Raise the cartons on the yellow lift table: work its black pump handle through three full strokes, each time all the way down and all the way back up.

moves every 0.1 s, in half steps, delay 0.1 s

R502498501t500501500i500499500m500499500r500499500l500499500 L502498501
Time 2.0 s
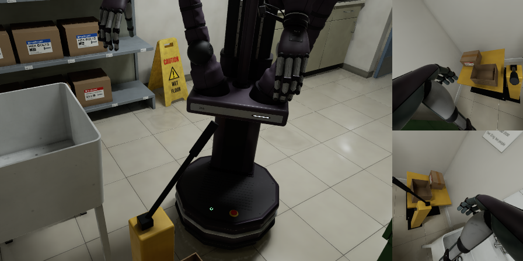C534 R448580498500600500477500403114t515476637i521609641m504609641r487610636l472611618e490535607 L561589443500600500523500597114t515524637i521391641m504391641r487390636l472389618e622535544

R507502490500498497500t500511502i500488500m500488500r500488500l501490503
R515510469500494490500t500512502l501488502
R528524441499486482500t500516501i500489500m500488500r500488500l500486501
R541536418500482473500t500514500i500488500m500488500r500488500l500489500
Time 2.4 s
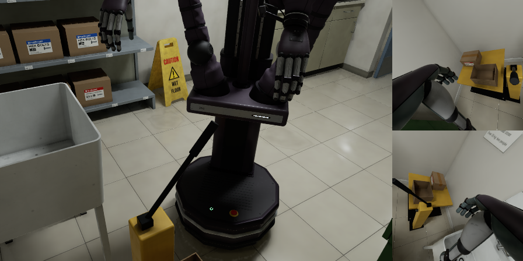C534 R449581495503600500479501402096t515487639i521598641m504598641r487599636l473599621e489535605 L561589442500600500523500597114t515524637i521391641m504391641r487390636l472389618e622535544

R552546402499478467500t500512500i500488500m500488500r500488500l500489500
R562552396499476464500t500505500i500488500m500488500r500488500l500490500
R568556398498474462500t500504500i500495500m500495500r500495500l500496500 L502498504
R572560402498474462500t500504500i500495500m500495500r500495500l500497500 L502498504
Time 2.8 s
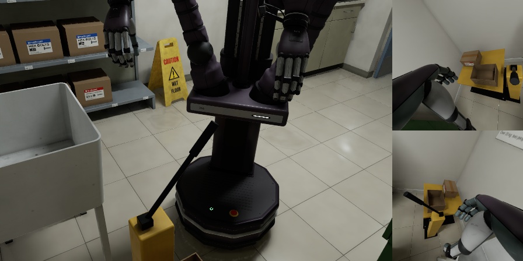C534 R459589478522598502493504400068t515500640i521583641m504583641r488583636l473585621e483536590 L561589442500600500523500597114t515524637i521391641m504391641r487390636l472389618e622535544

R576564407498476462500
R580568412497476463500m500499500
R584572420498476462500t500513500i500492499m500496499
R589574427498476462500t500503500i500497499m500498499
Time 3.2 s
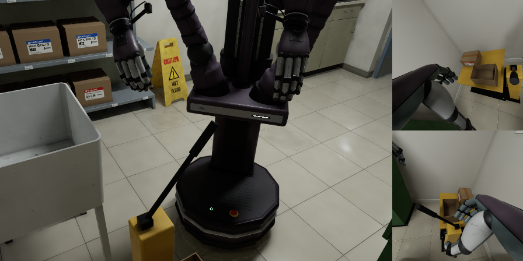C534 R473600462542591507509503400060t515505640i521579641m504580641r488580636l473583621e477540572 L561589443500600500523500597114t515524637i521391641m504391641r487390636l472389618e622535545

R593578434498476462500t500510499i500494499m500496499
R596582441498476462500t500493500i500505501m500502501
R597584452498476462500m500502501
R600586462498476462500
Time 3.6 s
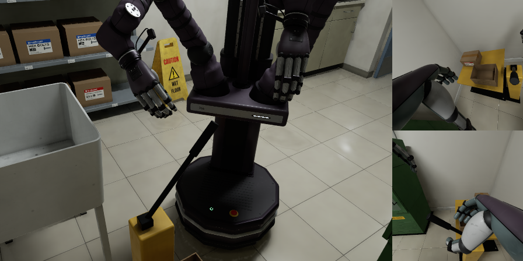C534 R489613451560579514524500403053t515509640i521577641m504578640r488580636l473583621e472548555 L561589443500600500523500597114t515524637i521391641m504391641r487390636l472389618e622535545

R602586473497476463500i500501500
R605588483498478466500
R605586493499482472500
R600580502500488480500
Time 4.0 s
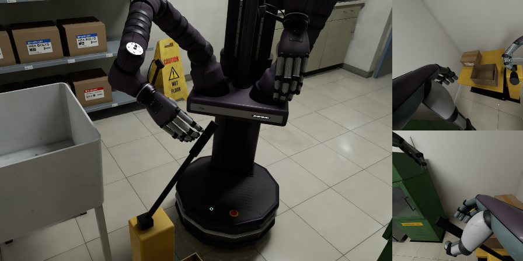C534 R507627447572565523537492407060t515505640i521579641m504579641r488580636l473583621e467560542 L561589442500600500523500597114t515524637i521391641m504391641r487390636l472389618e622534545

R592570510499492487500
R577558514
R563546516
R547534514
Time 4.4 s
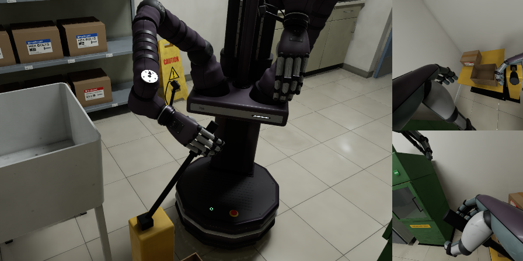C534 R523639448576560527540489409060t515505640i521579641m504579641r488580636l473583621e466567535 L561589443500600500523500597114t515524637i521391641m504391641r487390636l472389618e622534545

R530522513
hold
hold
hold
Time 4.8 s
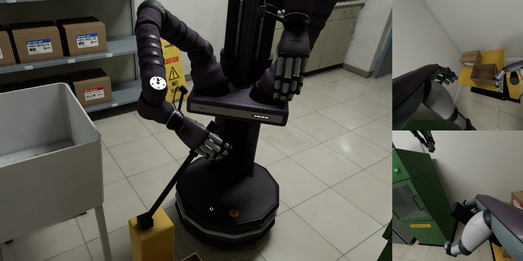C534 R528643449576560526540489409060t515505640i521579641m504579641r488580636l473583621e467568534 L561589443500600500523500597114t515524637i521391641m504391641r487390636l472389618e622534545

hold
hold
hold
R502498504
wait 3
R503500502t500505500i500495500m500495500r500495500l500495500
R505504506499500502500
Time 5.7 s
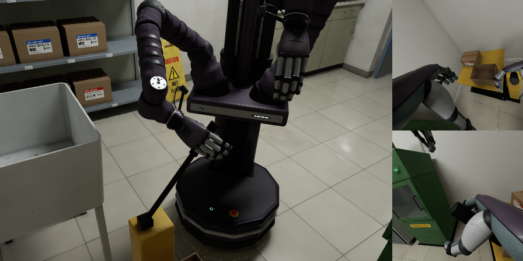C534 R528643450576560526540489409059t515505640i521579641m504579641r488580636l473583621e467568534 L561589443500600500523500597114t515524637i521391641m504391641r487390636l472389618e622534545

R510510510496500505500i500495500m500495500r500495500l500495500
R515518513494500508500i500494500m500495500r500495500l500495500
R523528517493500512500t500501500i500494500m500495500r500495500l500495500
R532542521490500517500t499502500i500494500m500495500r500495500l500495500
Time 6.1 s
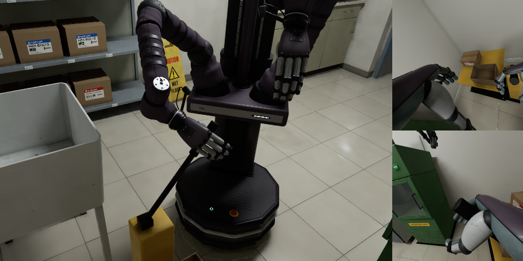C534 R529645451574562525540489409047t516510640i521571641m504572641r488573636l473575621e467567535 L561589443500600500523500597114t515524637i521391641m504391641r487390636l472389618e622534545

R543562526485500524500t499503500i500494500m500495500r500495500l500495500
R552586534480500530500t500504500i500494500m500495500r500495500l500495500
R555606536478500536500t500504500i500494500m500495500r500495500l500495500
R555620536476500539500t500505500i500494500m500495500r500495500l500495500
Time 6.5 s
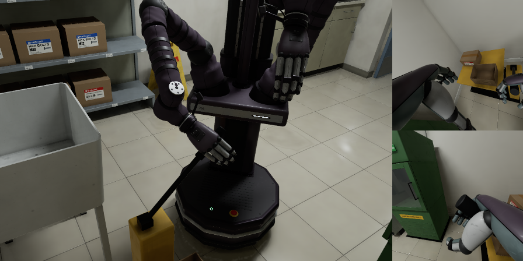C534 R535657454564574519542486410036t515513640i521563641m504565641r488566636l473569621e468565535 L561589443500600500523500597114t515524637i521391641m504391641r487390636l472389618e622534545

R549630534475500541500t500505500i500494500m500495500r500495500l500495500
R543634529475500541500t500505500i500494500m500495500r500495500l500495500
R532636524476500539500t500505500i500494500m500495500r500495500l500495500
R526634519477500538500t500505500i500494500m500495500r500495500l500495500
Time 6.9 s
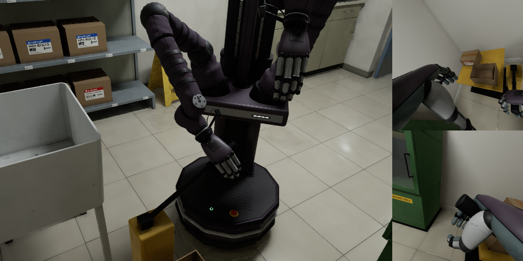C534 R542679459545589507545484412023t515519640i521556641m504559641r488560636l473562621e470569530 L561589443500600500523500597114t515524637i521391641m504391641r487390636l472389618e622534545

R517622515479500535500t500505500i500494500m500495500r500495500l500495500
R510604510481500529500t500505500i500494500m500495500r500495500l500495500
R504578505486500522500t500505500i500495500m500495500r500495500l500495500
R502554504489500514500t500506500m500495500r500495500l500495500
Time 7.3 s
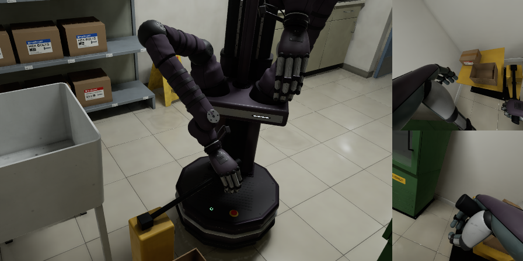C534 R544698460526596496549483414009t515525640i521548641m504552641r488553636l473556621e468582523 L561589442500600500523500597114t515524637i521391641m504391641r487390636l472389618e622534545

R500530503t500506500m500495500r500495500l500495500
R500516503t500506500m500496500r500496500l500496500
Rt500506500l500497500
Rt500501499i500498499r500496500l500496500
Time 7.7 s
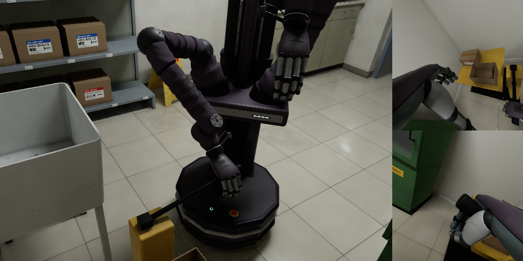C534 R544703460522597492550482415000t515533640i521546641m504546641r487547636l473550621e467587521 L561589443500600500523500597114t515524637i521391641m504391641r487390636l472389618e622534545

Rt501510497i499493497m500497498r500495500l500495500
Rt502523491i498486493m500494496
R500498503502500497500t503527489i498485492m500493496
R500486503505500494500t502517493i498489494m500497498
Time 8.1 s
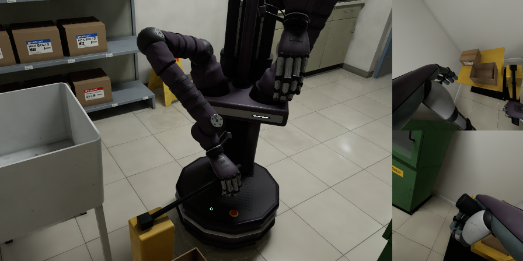C534 R544703459522597492550482415000t514538638i522545641m504544639r487542636l473545621e467588521 L561589443500600500523500597114t515524637i521391641m504391641r487390636l472389618e622534545

R499458502509500487500t501508497i497492497m501497500
R497424500515500476500t501497501i497498500m501499501
R490394497521500468500t501494502i499498500m500499501
R483376493523500462500
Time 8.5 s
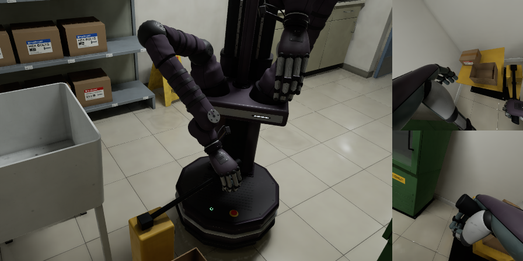C534 R544695460530595498548483414000t514540637i522544641m504544640r487542636l473544621e468582523 L561589442500600500523500597114t515524637i521391641m504391641r487390636l472389618e622535545

R475368487525500459500i500498499
R467366483526500457500t501497500m500501500
R459368478526500457500t500497500i500499499e507454535
R453370473526500457500e500470527
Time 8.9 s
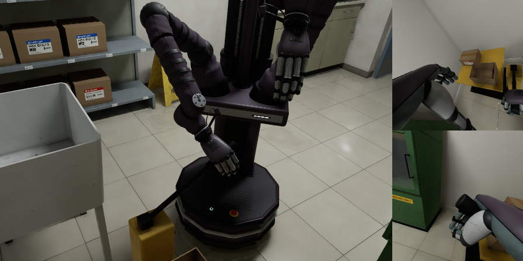C534 R541672458550586511545484412000t514539637i522544641m504543640r487542636l473544621e470569531 L561589443500600500523500597114t515524637i521391641m504391641r487390636l472389618e622535545

R448378469525500459500i500502500m500502501r500504500l500504500
R444388468524500461500i500499500m500501501r500501500l500501500
R447406471522500467500t500497501i500499500r500499500l500499500
R458430479516500475500r500498500l500498500
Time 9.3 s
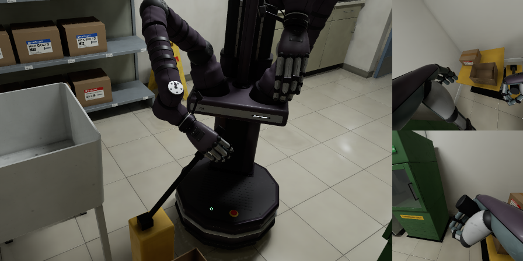C534 R533651453568570522541487410000t514538637i523545641m504544641r487544636l473546621e469565535 L561589442500600500523500597114t515524637i521391641m504391641r487390636l472389618e622535545

R480464490i500502499m500502499r500503500l500503500
R502500504500500500500t500498500
R525536516491500513500m500501500
R544570528484500525500i499500500
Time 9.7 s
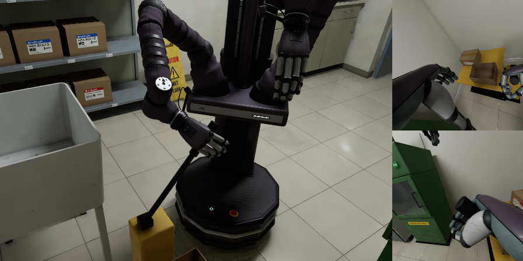C534 R530646451573564525541489409000t514536637i523546641m504546640r487546636l473548621e468566535 L561589443500600500523500597114t515524637i521391641m504391641r487390636l472389618e622535545

R557598537478500533500t502514495i498492496m500496498
R560616540477500538500t504529488i497484492m501491495
R554626538475500541500t504532485i497482490m501490494
R548632533475500541500t503519491i495486493m501492496r500496500l500496500
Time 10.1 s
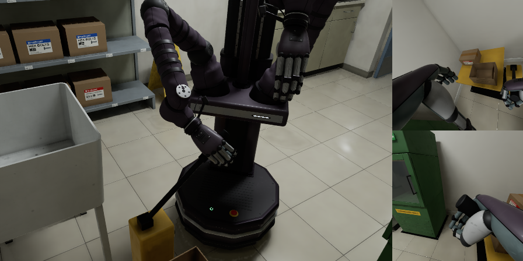C534 R538663456559579516543486411000t515547634i524541638m504545640r487546636l473549621e470565534 L561589443500600500523500597114t515524637i521391641m504391641r487390636l472389618e622534545

R540636527475500541500t501503499i498494498m500495498
R533642522475500541500t501495502i501497501m501496499
R523638517476502539500t499488504i500503503m500499500
R514628511478502536500t499485504i501505503m501500500
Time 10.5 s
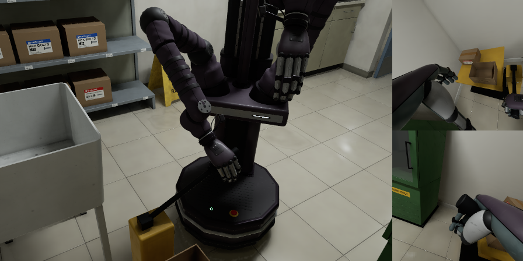C534 R544686459538593503547483413000t514550633i522539639m503543640r487542636l473545621e470573528 L561589443500600500523500597114t515524637i521391641m504391641r487390636l472389618e622535545

R507606508483500530500
R502576504487500520500t498487504i502504503
R500540503t498487504
R499502502498500499500i502505503m500501501
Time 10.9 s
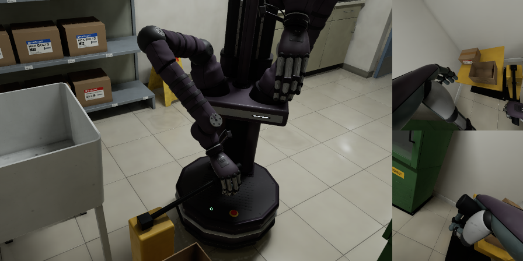C534 R544703460522597493550483415000t514548632i523540640m504543640r487542636l473545621e468586521 L561589442500600500523500597114t515524637i521391641m504391641r487390636l472389618e622535545

R499464502508500486500t497487503
R497426500515500476500
R491394496521502468500i502505503
R483374493524502461500t496487503
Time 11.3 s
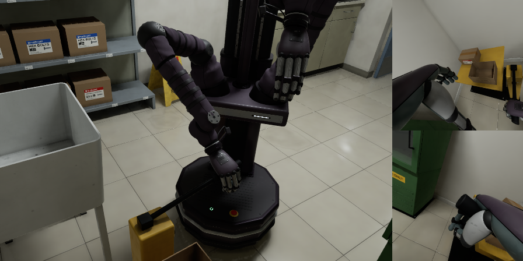C534 R544696460529596497549483414000t514546632i523540641m504542640r487542636l473545621e468583523 L561589442500600500523500597114t515524637i521391641m504391641r487390636l472389618e622535545

R475366487526500457500i503508503m500504501r500504500l500504500
R467362481526500457500i503506503m500503501r500500499l500500499e514434542
R458364476526500457500t496489503i501505501m499505501r500503500l500503500e508450536
R451366472526500457500i499501499e499470529
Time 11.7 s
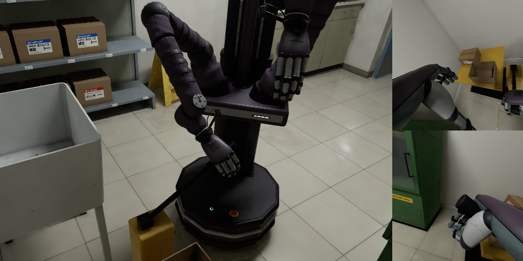C534 R541673458549586510545485412000t514539633i526546644m504543640r487544636l473546620e470569530 L561589443500600500523500597114t515524637i521391641m504391641r487390636l472389618e622535545

R445374470526500457500i498500498m500501500e489488519
R442386467525500459500t501514496i497492495m501496498e486502509
R447404471521500465500t501492502i499501499m501500500
R459430478515500473500t501491503i499503501
